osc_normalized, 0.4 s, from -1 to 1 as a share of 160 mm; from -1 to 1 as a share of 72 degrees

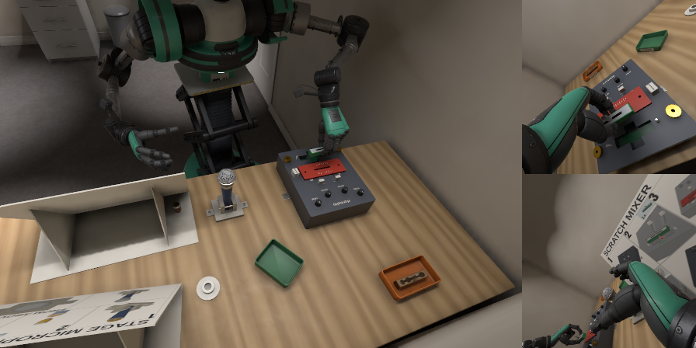R 394 -299 212, 45 88 16, 89 -46 0, 96, tips 15 -12 123, 21 106 124, 4 106 125, -13 107 122, -28 104 102. L 535 153 137, 2 0 -100, -99 17 -2, 14, tips 16 -32 124, 24 -61 125, 7 -61 125, -10 -43 56, -22 -42 51. Base. Camera 978 -385 744, -54 37 -76, 48 87 8

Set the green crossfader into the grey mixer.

[0.000, 0.000, 0.000, 0.000, 0.000, 0.000, -1.00, 0.000, 0.000, 0.000, 0.000, 0.000, 0.000, 0.000, 0.000, 0.000, 0.000, 0.000, 0.000, 0.000, 0.000, 0.000, 0.008, -0.072, -0.058, -0.002, 0.010, -0.012, 0.99, 0.000, 0.000, 0.000, 0.000, 0.000, 0.000, 0.000, 0.000, 0.000, 0.000, 0.000, 0.000, 0.000, 0.000, 0.000, 0.000, 0.000, 0.000]
